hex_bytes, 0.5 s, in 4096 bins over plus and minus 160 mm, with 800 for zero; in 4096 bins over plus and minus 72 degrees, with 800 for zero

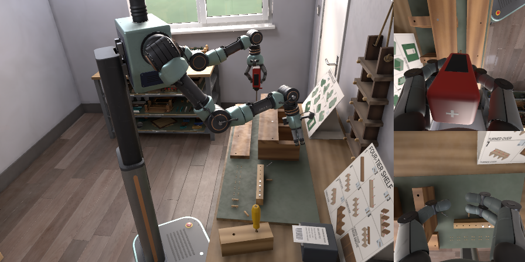R 378 773 1146, 25 97 -5, -17 -1 -99, 24, tips 0 -23 130, 12 18 131, -12 18 131. L 264 652 1601, 4 100 -4, -96 5 27, 35, tips 0 25 144, 12 -28 146, -12 -28 147. Base. Camera 1784, -5 51 86, 100 10 0

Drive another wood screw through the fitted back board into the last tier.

7ED7FA7EB800800800DC580080D7F38007DE7EF8007E47F17FC8197F5800800800D7380080080080080080080080080097DB6D910
